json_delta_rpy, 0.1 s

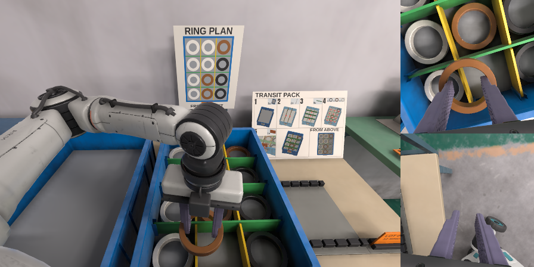R 370 -430 955, 0 0 -100, -96 -29 0, 28. L 324 131 897, 0 2 -100, 34 -94 -2, 48. Base. Camera 148 41 1291, 72 38 -58, 47 -89 0

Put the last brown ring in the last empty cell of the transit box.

{"left": {"position": {"x": 1.1, "y": -11.9, "z": -4.9}, "grip": 0.40}}
